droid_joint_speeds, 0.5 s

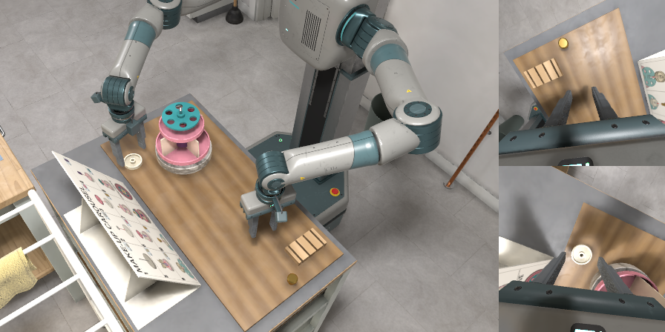R joints 92 3 -103 46 -80 82 -64, 776 -29 57, 0 0 -100, -96 -26 0, 79. L joints 111 54 -121 88 103 -77 104, 639 440 109, 0 -1 -100, 97 -25 0, 50. Torso joints 721. Base. Camera 1101 863 1175, -42 -45 -79, -78 62 6

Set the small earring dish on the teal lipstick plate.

[0.00, 0.00, 0.00, 0.00, 0.00, 0.00, 0.00, 0.38, -0.13, 0.13, -0.02, -0.40, 0.02, 0.04, -0.51, 0.61, 0.002, 0.000, 0.000, 0.000]
